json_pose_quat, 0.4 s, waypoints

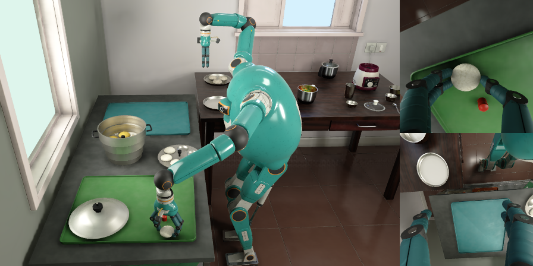R 245 -365 331, 0 0 -100, 0 100 0, 126, tips 0 -75 146, 12 74 147, -12 74 147. L 433 661 27, -1 0 -100, 93 -37 -1, 48, tips 0 33 146, 12 -32 147, -12 -32 147. Base. Camera 369 1680 1046, -4 -86 -51, -100 4 2
{"right": {"position": [0.245, -0.365, 0.331], "rotation": [0.000, 0.000, 1.000, 0.000], "gripper": 0.126, "thumb": [0.000, -0.075, 0.146], "index": [0.012, 0.074, 0.147], "middle": [-0.012, 0.074, 0.147]}, "left": {"position": [0.433, 0.661, 0.027], "rotation": [0.005, -0.827, -0.562, 0.005], "gripper": 0.048, "thumb": [0.000, 0.033, 0.146], "index": [0.012, -0.032, 0.147], "middle": [-0.012, -0.032, 0.147]}, "base": [0.000, 0.000, 0.000]}

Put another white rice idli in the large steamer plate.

{"left": {"position": [0.431, 0.631, 0.056], "rotation": [0.005, -0.837, -0.547, 0.005], "gripper": 0.033, "thumb": [0.000, 0.029, 0.145], "index": [0.012, -0.030, 0.146], "middle": [-0.012, -0.029, 0.146]}}
